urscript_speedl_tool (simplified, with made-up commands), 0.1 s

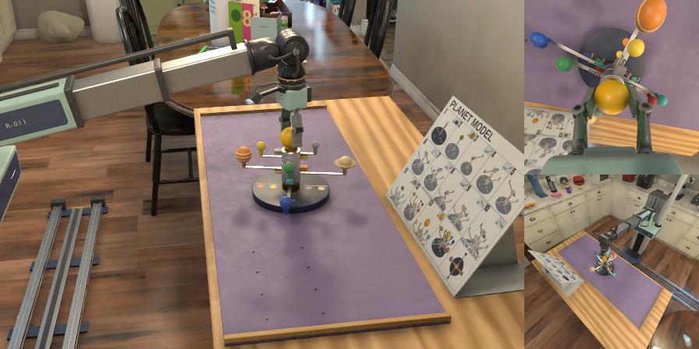R 60 649 1424, 0 100 -1, -39 0 92, 51. Camera 819, -1 47 88, 100 2 0

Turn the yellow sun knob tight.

speedl(in_tool([0.000, 0.000, 0.000, 0.00, 0.00, 0.00]), a=5)
rq_move(91)
